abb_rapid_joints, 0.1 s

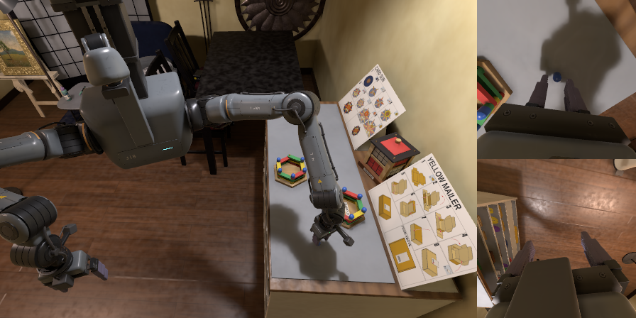R joints 132 38 -122 110 -75 29 156, 463 -222 278, 0 0 -100, 0 -100 0, 94. L joints -56 133 6 85 -33 26 -45, 473 540 54, 0 0 -100, 17 -98 0, 34. Torso joints 525. Base. Camera 804 153 1011, -65 16 -75, 28 96 -4
T_ROB_R: MoveAbsJ [131.8,37.9,-122.3,109.8,-75.0,28.5,156.5], vmax, fine, tool0;
T_ROB_R: g_MoveTo 94.0;
T_ROB_L: MoveAbsJ [-56.2,133.1,5.8,85.4,-33.1,26.5,-45.0], vmax, fine, tool0;
T_ROB_L: g_MoveTo 34.1;
Set_torso [525.1];
Set_base [0.0,0.0,0.0];

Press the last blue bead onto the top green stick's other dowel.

T_ROB_L: MoveAbsJ [-58.7,133.1,6.6,84.4,-31.9,25.8,-44.6], vmax, fine, tool0;
